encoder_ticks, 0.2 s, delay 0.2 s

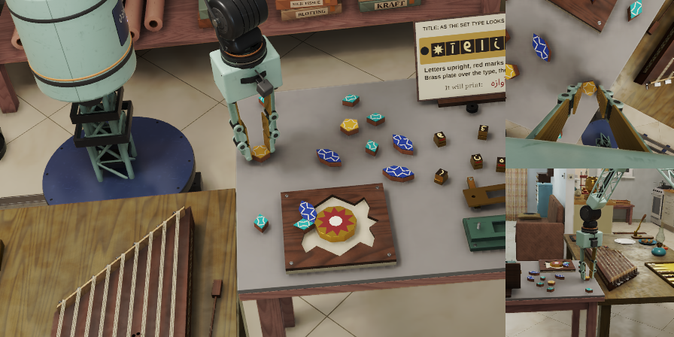R joints 53 45 104 0 31 17, 501 -614 34, 0 0 -100, -94 -35 0, 39. Torso joints 149. Camera 600 -1916 1257, -6 71 -70, 99 -2 -11
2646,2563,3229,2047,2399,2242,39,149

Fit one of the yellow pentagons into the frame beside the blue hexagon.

2646,2553,3230,2047,2408,2242,31,149
